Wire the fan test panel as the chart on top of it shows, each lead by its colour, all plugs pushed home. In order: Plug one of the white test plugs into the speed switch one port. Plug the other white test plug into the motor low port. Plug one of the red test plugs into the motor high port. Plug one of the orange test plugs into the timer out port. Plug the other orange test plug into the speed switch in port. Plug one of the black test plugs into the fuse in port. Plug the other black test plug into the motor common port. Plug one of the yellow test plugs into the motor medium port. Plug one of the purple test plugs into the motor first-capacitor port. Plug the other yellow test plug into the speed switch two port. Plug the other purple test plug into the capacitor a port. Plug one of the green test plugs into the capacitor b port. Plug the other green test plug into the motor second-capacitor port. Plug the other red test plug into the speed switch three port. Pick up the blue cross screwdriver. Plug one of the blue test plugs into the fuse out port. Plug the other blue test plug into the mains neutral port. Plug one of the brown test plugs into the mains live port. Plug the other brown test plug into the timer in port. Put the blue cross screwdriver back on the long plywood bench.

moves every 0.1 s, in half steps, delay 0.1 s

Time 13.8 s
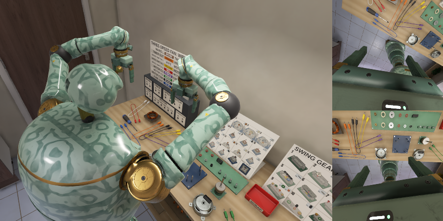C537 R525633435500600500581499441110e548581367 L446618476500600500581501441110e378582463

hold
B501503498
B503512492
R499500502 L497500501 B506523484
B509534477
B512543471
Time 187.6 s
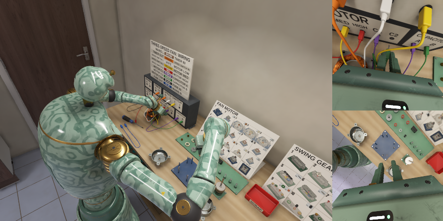C537 R548664390497595530600500510022e519637314 L506718529551576540562500422011e407676523

hold
hold
hold
L515510505
L528520511501500498500
L527514513
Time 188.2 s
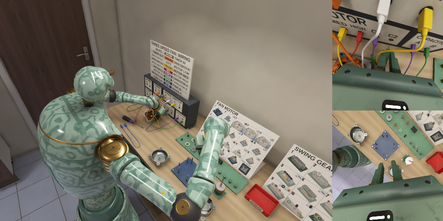C537 R548663391497595530600500510022e519637314 L508719530551576540562500422011e409676522

L519504511
L516498512
L514498511
L509498509
hold
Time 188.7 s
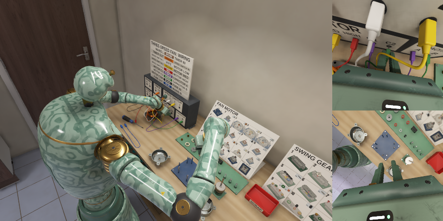C537 R548663390497595530600500510022e519637314 L513721533551576540562500422011e414676520

hold
L509500509504500497500
L517502515
L519504516e515492496
L517504515
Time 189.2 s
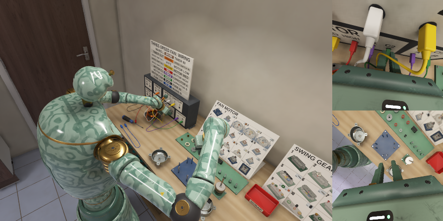C537 R548663390497595530600500510022e519637314 L515721534551576541562500422011e415676520

hold
L512504512
L507502508
L501500503
hold
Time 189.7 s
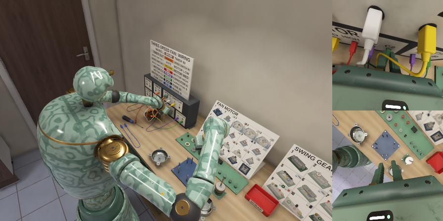C537 R548663390497595530600500510022e519637314 L515721534551576541562500422011e415675520

L502498501
hold
hold
L500498500501500498511
L496494498
L484478488
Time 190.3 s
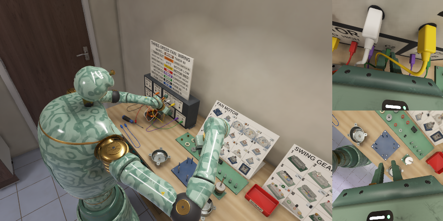C537 R548663391497595530600500510022e519637314 L515721535552575541562500422022e415675520

L471456477500504500500
L460440468500520500500
L456434463500538500500
L448440464500554500500
L444450464499564502500
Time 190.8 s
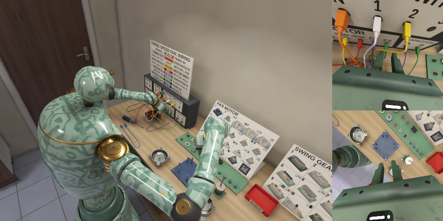C537 R548663391497595530600500510022e519637314 L507709528557575533550500413022e405672526

L439460466499566502500
L433466468498568499500
L427478472498568499500
L422488478500568500500
L421498489500568500500
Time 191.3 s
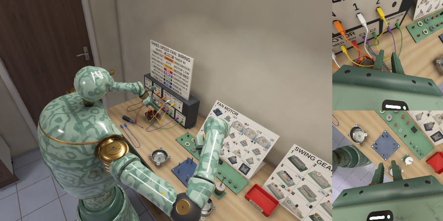C537 R548663391497595530600500510022e519637314 L490699519565576494491500400022e382663533

L421508498499568502500
L421518502499568502500
L423522507500568500500
L424526510500568500500
L425530513500568500500
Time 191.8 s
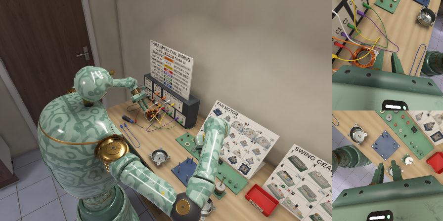C537 R548663391497595530600500510022e519637314 L468702519549576458434500425022e370660532

L429536515500568500500
L436542518499566502500
L450550520499560502500
L469554518502550501500
L486542502502528501500
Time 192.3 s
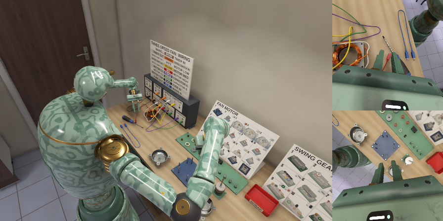C537 R548663391497595530600500510022e519637314 L452711523519576438404500471022e375664532

L496526485
L499512484500502500500
L500504491
L500502496
hold
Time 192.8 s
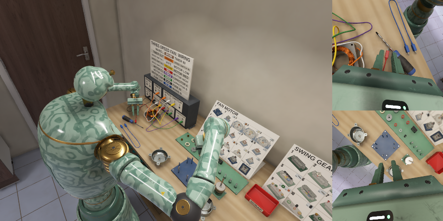C537 R548663391497595530600500510022e519637314 L449719522507576436401500489022e379667531

hold
hold
L499534497
L500566496500502500500e512524493
L500562496
L499538497
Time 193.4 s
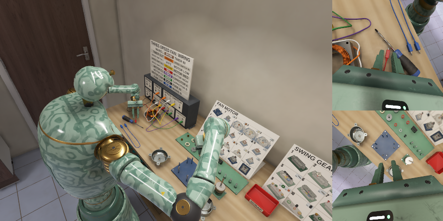C537 R548663391497595530600500510022e519638314 L449726521507576435401500489022e380670530

L499518497
L499508497502500501478
hold
hold
hold
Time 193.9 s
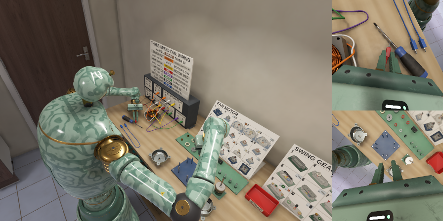C537 R548663390497595530600500510022e519638314 L449731521506576436401499490011e381672530

L502500501
L503482512501496498500
L504456524501490498500
L505428518500472500500
L506412505499452502500
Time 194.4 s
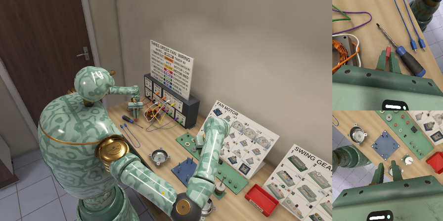C537 R548664391497595530600500510022e519638314 L450727523509576436401500486011e380670531

L511408496498442499500
L520410490498440499500
L532414484498440499500
L542418478498440499500
L549424472498442499500
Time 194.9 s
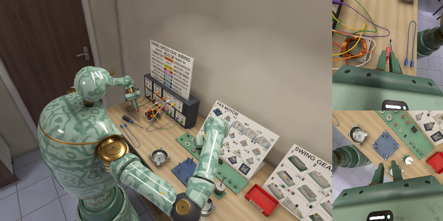C537 R548663391497595530600500510022e519638314 L454706523536577447418500443011e363658532

L554432471498442499500
L559436469498440499500
L562440468498440499500
L568450469500440500500
L575464469499440502500
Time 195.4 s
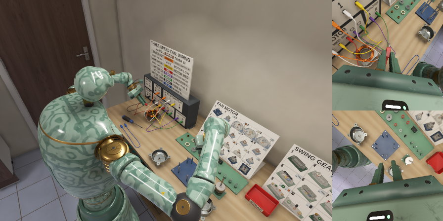C537 R548663391497595530600500510022e519638314 L470685515561577479467500406011e366653533

L582482473500440500500
L587500475500440500500
L587516480500438500500
L587528486500438500500
L585536494500438500500
